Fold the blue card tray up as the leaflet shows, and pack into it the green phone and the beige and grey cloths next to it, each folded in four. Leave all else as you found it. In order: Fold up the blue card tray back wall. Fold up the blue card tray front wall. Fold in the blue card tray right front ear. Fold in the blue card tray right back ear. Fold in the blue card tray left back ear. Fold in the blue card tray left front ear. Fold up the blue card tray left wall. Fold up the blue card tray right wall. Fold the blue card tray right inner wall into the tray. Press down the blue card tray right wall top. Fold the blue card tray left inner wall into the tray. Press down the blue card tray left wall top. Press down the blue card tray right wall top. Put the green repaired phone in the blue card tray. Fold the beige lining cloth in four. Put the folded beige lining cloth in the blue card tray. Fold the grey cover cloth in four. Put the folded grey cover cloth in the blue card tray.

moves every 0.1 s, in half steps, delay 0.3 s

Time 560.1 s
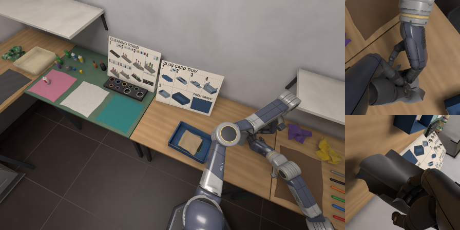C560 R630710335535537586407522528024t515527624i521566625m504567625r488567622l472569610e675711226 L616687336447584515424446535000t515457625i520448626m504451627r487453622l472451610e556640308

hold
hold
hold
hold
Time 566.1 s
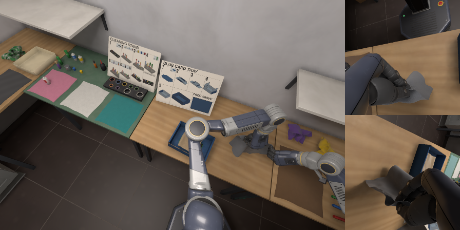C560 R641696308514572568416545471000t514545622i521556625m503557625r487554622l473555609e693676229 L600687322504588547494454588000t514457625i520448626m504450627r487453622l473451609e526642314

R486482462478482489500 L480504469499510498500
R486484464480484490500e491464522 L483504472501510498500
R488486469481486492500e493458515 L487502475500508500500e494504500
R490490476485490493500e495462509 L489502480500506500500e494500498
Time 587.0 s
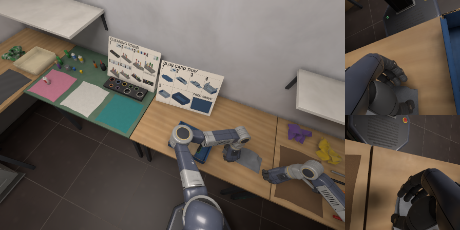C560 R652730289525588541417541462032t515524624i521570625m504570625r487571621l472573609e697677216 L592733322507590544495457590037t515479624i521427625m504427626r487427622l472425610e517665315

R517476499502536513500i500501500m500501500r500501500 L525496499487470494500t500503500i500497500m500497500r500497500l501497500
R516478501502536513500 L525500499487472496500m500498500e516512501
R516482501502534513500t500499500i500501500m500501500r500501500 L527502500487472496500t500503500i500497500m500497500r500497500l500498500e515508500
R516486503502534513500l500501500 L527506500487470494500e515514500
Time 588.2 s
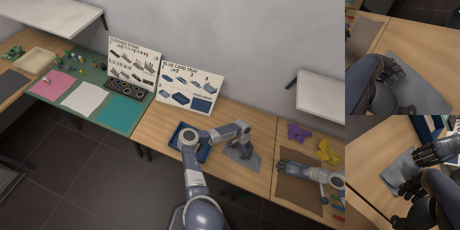C560 R663718291523594524409512541038t515520624i521573625m504574625r487574622l472575609e698681200 L612736321497599513433488573056t515488624i521418625m504418625r487417622l472415609e526675315

R500490506502528509500 L532510497491476495500i500499500m500499500r500499500e515510498
R500490506502522507500 L523506499493482496500
R501494504501514504500 L515502500495488496500
R499496502501506502500 L507500498
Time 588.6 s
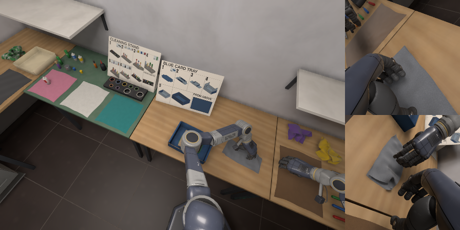C560 R664716293519596520422503562039t514520624i521574625m504574625r487574622l472576609e697682197 L621739320498600503419497558061t515491624i521416625m504416625r487415622l472412609e530679314

hold
R499498498500500500500
hold
hold
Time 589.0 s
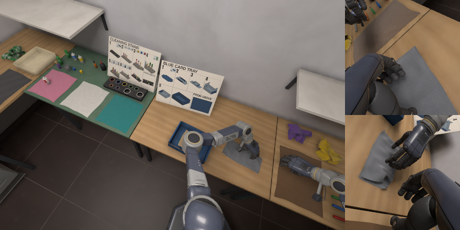C560 R664715294518597519428500569040t514520624i521574625m504574625r487574622l472576609e697682197 L624739320500600499414500552061t515491624i521415625m504415625r487415622l472412609e531679314

hold
hold
L498500501
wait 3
L498510499500502500500
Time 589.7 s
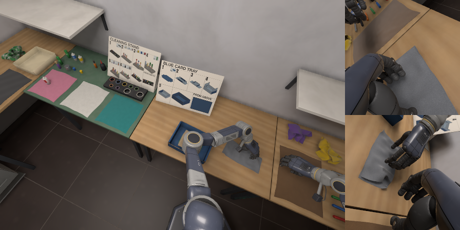C560 R665715294518597519428500569040t514520624i521574625m504574625r487574622l472576609e697683197 L624739320500600499415500552061t515491624i521415625m504415625r487415622l472412609e531679314

L498520499
L498524499500504500500
L498524499500504500500
L499520498
L499516498
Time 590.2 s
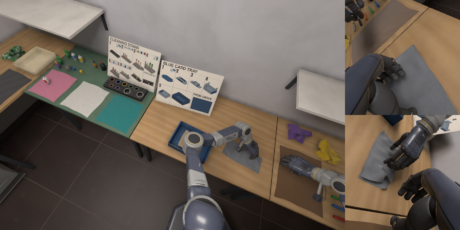C560 R665715294518597519428500569040t514520624i521574625m504574625r487574622l472576609e697683197 L624742321500600499415500553061t515491624i521415625m504415625r487415622l472412609e531681314

L498514499
L498512499
L498508499
hold
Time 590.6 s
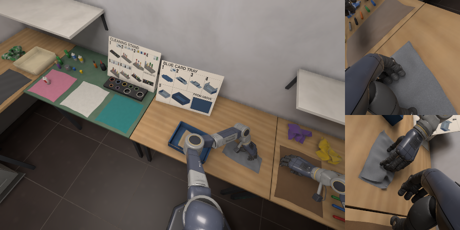C560 R665715294518597519428500569040t514520624i521574625m504574625r487574622l472576609e697682197 L624747321499600499416500554061t515491624i521415625m504415625r487415622l472412609e533684313

R498500501 Lt501495500i500502500m500501500r500506500l501507500
Lt501489500i500505500m500502500
Lt501483499i500508500m500504500
Lt501482499i499509500m500505500r500503500
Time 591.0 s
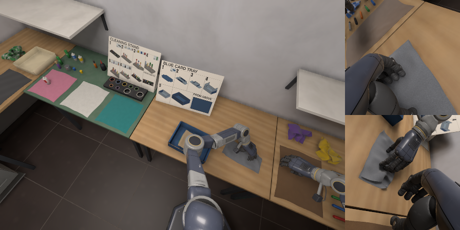C560 R664715294518597519428500569040t514520624i521574625m504574625r487574622l472576609e697682197 L624747321500600499416500554062t515492624i521415625m504415625r487415622l472412609e533684312

L497508497t501485498i499509499m500505500r500504500l500502500
Lt501491499i500509499m500506500r500506500l500505500
Lt500493499i500510499m500506500r500507500l500507500
Lt500497500i500507500m500505500r500506500l500506500
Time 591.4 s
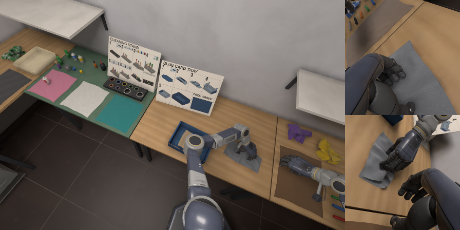C560 R664715294518597519428500569040t514520624i521574625m504574625r487574622l472576609e697683197 L624747321500600499416500554045t515479623i521420625m504419625r487421622l473419609e533684312

L494506500501502502500t500495499i500507500m500505500r500505500l500505500
Lm500504500r500504500l500504500
Lt500494499i500507499m500505500r500504500l500504500
Lt500494499i500507499m500504500l500503500
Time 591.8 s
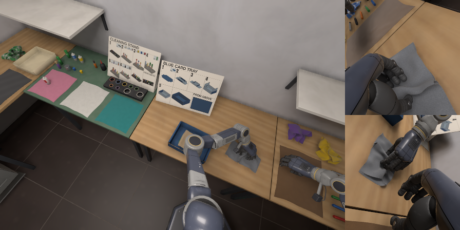C560 R664715294518597519428500569040t514520624i521574625m504574625r487574622l472576609e697683197 L624748320500600499416501554027t516469622i521428625m504426624r487429622l473427609e533685312

Lm500504500r500503500l500503500
Lt500495499i500505499m500503500r500503500l500503500
L496506499t500495499i500505499m500503500r500503500l500503500
Lm500503500r500503500l500503500
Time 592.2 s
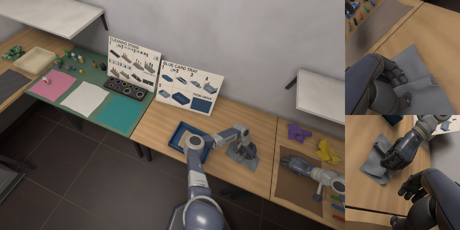C560 R664715294518597519428500569040t514520624i521574625m504574625r487574622l472576609e697683197 L624748320500600499416501555016t516464621i521435624m504432624r487433622l473431609e533685312

Lt500495499i500504500m500503500
Lm500503500r500502500l500502500
Lt500495499i500503500r500502500l500502500
Lt500495499i500503500m500502501r500503500l500503500
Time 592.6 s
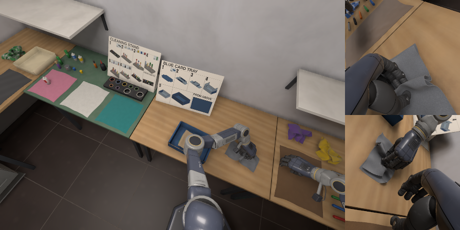C560 R664715294518597519428500569040t514520624i521574625m504574625r487574622l472576609e697683197 L624748321500600499416500555010t516462621i521439623m504434624r487436622l472434609e533685312

Li500503500m500502501
Lt501496498i500504499m500502500r500503500l500502500
Lt501495499m500503500l500502500
Li500504499r500502500l500502500
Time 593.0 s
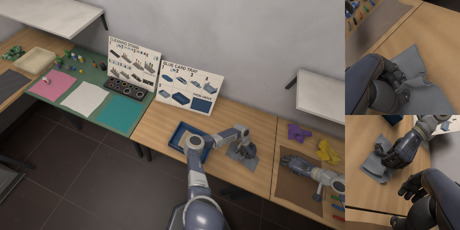C560 R664715294518597519428500569040t514520624i521574625m504574625r487574622l472576609e697683197 L624748320500600499416500555004t516458621i521441624m504438624r487439622l472438609e533685312

hold
Lt501495498i500505499m500502500r500502500l500502500
hold
Lm500502500
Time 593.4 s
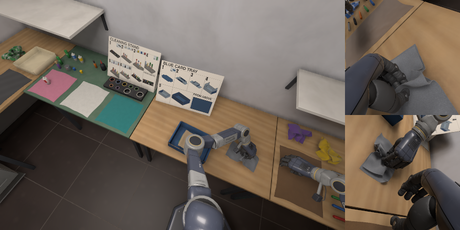C560 R664715294518597519428500569040t514520624i521574625m504574625r487574622l472576609e697683197 L624748320500600499416500555000t516457621i521442624m504441624r487443622l472441609e533685312

hold
hold
Li499505499l500501500
Lr500501500
Lm500502500
Lt501494498
Li500505498
Lt501493498i500506498m500502499r500501500
Ll500501500
hold
hold
hold
L496504499
L496502499
L496500499
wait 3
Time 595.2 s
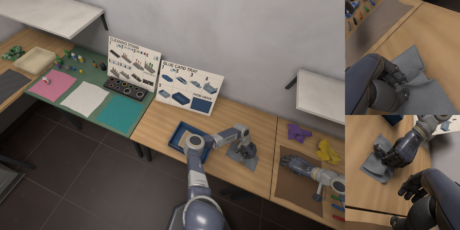C560 R664715294518597519428500569040t514520624i521574625m504574625r487574622l472576609e697683197 L624747321499600499416500555000t516456621i521442624m504442624r487445622l472444609e533684312

hold
L496500499t501490496i499508497m500503499e500496500
Le500496500
L498498499i500509497
L499496498t502490496i500509497
L498490499r500501500
L498484499t502489496m501503499l500501500
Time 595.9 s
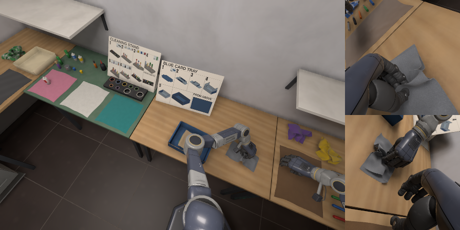C560 R664715294518597519428500569040t514520624i521574625m504574625r487574622l472576609e697682197 L624747321499600499416500555000t515456621i520442624m504443624r487445622l472444609e533684313

L498472499
L498462499
L498456499i499510497r500501500e496474507
L499454498m500503499
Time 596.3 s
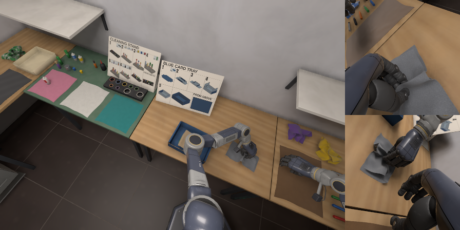C560 R664715294518597519428500569040t514520624i521574625m504574625r487574622l472576609e697682197 L624746321499600499416500555000t515456621i521443625m504444624r487446622l472444609e533683313

L498452499t502489495l501501500
L498452499i499511496
L496452501t502488495
L494452498e497476503
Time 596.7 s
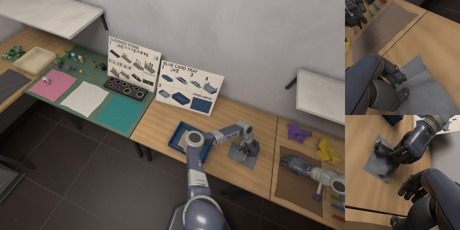C560 R664715294518597519428500569040t514520624i521574625m504574625r487574622l472576609e697683197 L624737321499600500416499555000t515456622i521442625m504444624r487447622l472445609e531678314

L494452498e495474503
L490454499m500503499r500501500e491472503
L488454498
L488452498
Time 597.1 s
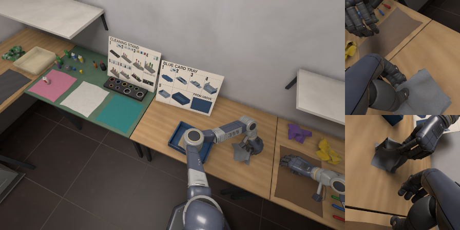C560 R664715294518597519428500569040t514520624i521574625m504574625r487574622l472576609e697682197 L623725321499600499416500555000t515456622i520443625m504444624r487447622l473445609e530671315

L488456498i500511496
L488462498
L489472497
L492480498l500501500
